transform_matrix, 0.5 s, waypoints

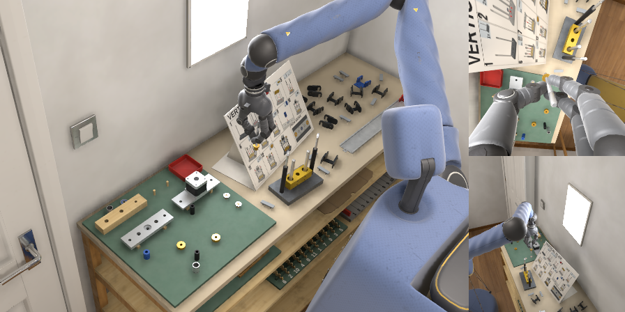R 644 -194 1119, -6 -7 -100, -98 -16 7, 0, tips 0 -9 176, 15 11 178, -15 5 176. Base. Camera -219 916 2334, 47 -56 -68, -73 -69 6
matrix: 0.162 -0.985 -0.062 0.644 -0.985 -0.158 -0.074 -0.194 0.063 0.074 -0.995 1.119; gripper: 0.000; thumb: 0.000 -0.009 0.176; index: 0.015 0.011 0.178; middle: -0.015 0.005 0.176
base: 0.000 0.000 0.000

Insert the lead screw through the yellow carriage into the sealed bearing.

matrix: 0.232 -0.969 -0.079 0.577 -0.970 -0.225 -0.097 -0.297 0.077 0.099 -0.992 1.113; thumb: 0.000 -0.003 0.173; index: 0.015 0.001 0.174; middle: -0.015 0.004 0.175
